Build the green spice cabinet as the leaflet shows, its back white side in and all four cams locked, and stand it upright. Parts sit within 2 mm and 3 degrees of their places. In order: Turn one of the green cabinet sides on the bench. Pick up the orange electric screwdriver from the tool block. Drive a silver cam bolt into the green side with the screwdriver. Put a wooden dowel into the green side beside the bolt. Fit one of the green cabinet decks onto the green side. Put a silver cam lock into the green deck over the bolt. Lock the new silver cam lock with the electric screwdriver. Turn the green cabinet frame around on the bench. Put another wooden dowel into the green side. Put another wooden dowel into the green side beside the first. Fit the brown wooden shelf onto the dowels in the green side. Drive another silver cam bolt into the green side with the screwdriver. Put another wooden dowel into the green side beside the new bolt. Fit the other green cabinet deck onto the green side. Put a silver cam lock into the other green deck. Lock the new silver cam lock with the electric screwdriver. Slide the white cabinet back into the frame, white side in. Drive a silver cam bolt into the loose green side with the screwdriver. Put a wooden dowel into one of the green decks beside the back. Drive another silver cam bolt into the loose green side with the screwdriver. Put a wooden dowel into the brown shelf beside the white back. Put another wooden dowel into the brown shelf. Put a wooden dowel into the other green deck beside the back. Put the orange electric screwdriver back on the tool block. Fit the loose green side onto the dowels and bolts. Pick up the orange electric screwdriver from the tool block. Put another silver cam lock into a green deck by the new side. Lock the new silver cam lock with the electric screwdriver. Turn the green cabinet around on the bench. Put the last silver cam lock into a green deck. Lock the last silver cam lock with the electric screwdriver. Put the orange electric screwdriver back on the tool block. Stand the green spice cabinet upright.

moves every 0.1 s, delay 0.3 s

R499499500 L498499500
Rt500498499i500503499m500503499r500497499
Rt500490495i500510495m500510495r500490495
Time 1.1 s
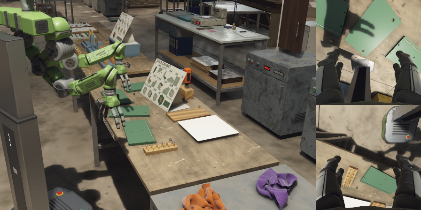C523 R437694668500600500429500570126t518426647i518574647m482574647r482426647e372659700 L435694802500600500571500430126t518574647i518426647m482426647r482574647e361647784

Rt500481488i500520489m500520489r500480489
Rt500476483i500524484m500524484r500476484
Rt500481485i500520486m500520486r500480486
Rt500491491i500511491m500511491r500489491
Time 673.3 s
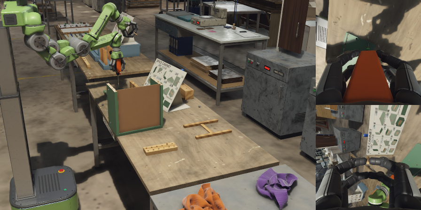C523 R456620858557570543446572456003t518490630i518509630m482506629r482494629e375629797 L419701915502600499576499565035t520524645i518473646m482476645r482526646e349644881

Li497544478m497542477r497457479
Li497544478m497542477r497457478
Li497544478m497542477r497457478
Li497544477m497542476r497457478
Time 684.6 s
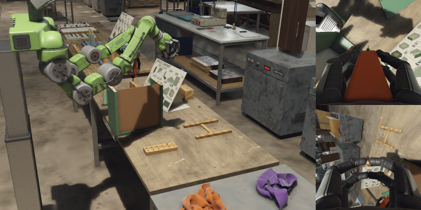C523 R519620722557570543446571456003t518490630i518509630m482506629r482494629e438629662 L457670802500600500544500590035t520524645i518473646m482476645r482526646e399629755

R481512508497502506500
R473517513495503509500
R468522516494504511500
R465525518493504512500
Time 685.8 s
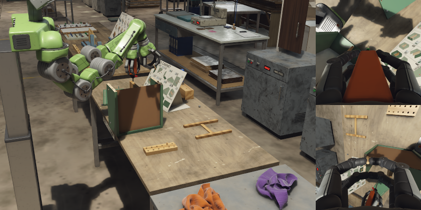C523 R488644739530594519419535453003t518490630i518509630m482506629r482494629e427625675 L457670802500600500544500590035t520524645i518473646m482476645r482526646e399629755

R468523516494504512500
R472520513495504510500
R479514509497502507500
R487508504498501504500
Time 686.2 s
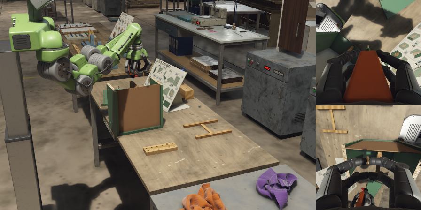C523 R472656747512599506411513456003t518490630i518509630m482506629r482494629e424621683 L456670802500600500544500590035t520524645i518473646m482476645r482526646e399629755

R493503500
hold
R499498497501500500500
hold
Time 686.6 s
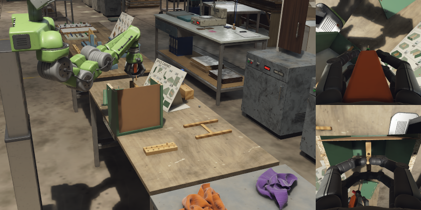C523 R462663753501600499409500459003t518490630i518509630m482506629r482494629e423620688 L457670802500600500544500590035t520524645i518473646m482476645r482526646e399629754

hold
hold
R499499498
hold
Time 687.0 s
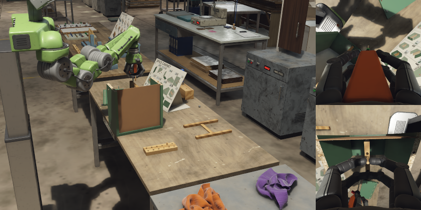C523 R462663753500600500409500459003t518490630i518509630m482506629r482494629e423620688 L457670802500600500544500590035t520524645i518473646m482476645r482526646e399629754

hold
hold
hold
R500499497
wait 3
R498503498
R499507498500500501500
R499511498
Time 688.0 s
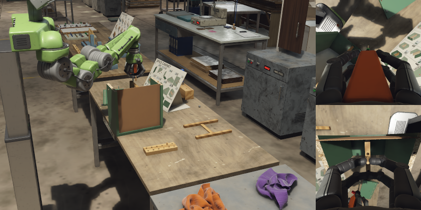C523 R462663753500600500409500459003t518490630i518509630m482506629r482494629e424620688 L457670802500600500544500590035t520524645i518473646m482476645r482526646e399629755

R500512498501500501500
R499511498501500502500
R499509497
hold
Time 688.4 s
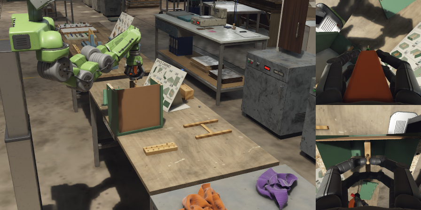C523 R462667753499600500409499459003t518490630i518509630m482506629r482494629e424622688 L457670802500600500544500590035t520524645i518473646m482476645r482526646e399629755

R499500498
hold
hold
hold
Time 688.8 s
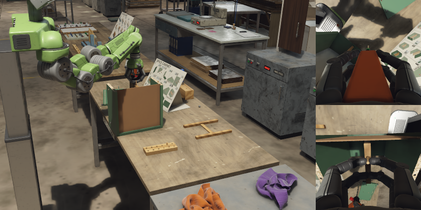C523 R462671753497600500409498459003t518490630i518509630m482506629r482494629e424625688 L457670802500600500544500590035t520524645i518473646m482476645r482526646e399629754

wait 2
R499500497
hold
R499500498
R498501498
R498503498
R499503497
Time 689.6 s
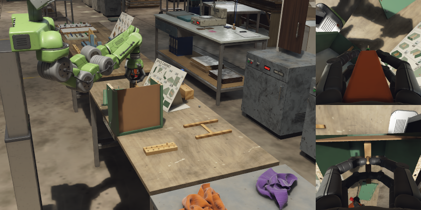C523 R463671753497600500409498459003t518490630i518509630m482506629r482494629e425625688 L457670802500600500544500590035t520524645i518473646m482476645r482526646e399629754

R499503497
hold
hold
hold
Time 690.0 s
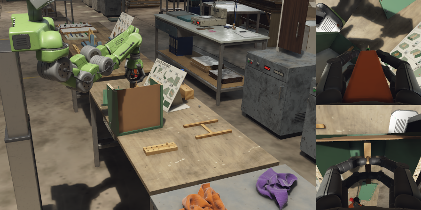C523 R462671753498600500409498459003t518490630i518509630m482506629r482494629e424626688 L456670802500600500544500590035t520524645i518473646m482476645r482526646e399629755

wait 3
R499504498
R499505498
R499505497
hold
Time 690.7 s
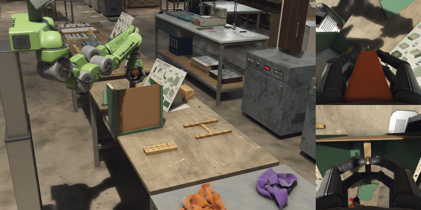C523 R462672753498600500409498459003t518490630i518509630m482506629r482494629e424626688 L456670802500600500544500590035t520524645i518473646m482476645r482526646e399629755

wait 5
R499506497t500513492i500480486m500483487r500518487
R499508497t500514491i500478484m500480485r500520485
R499510497t500515491i500477484
R499511497
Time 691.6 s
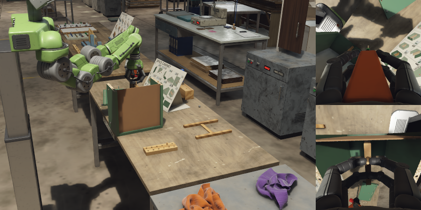C523 R462672753498600500409498459003t518490630i518509630m482506629r482494629e424626688 L456670802500600500544500590035t520524645i518473646m482476645r482526646e399629755

R499512497
R499514497
R499515497
R499516497
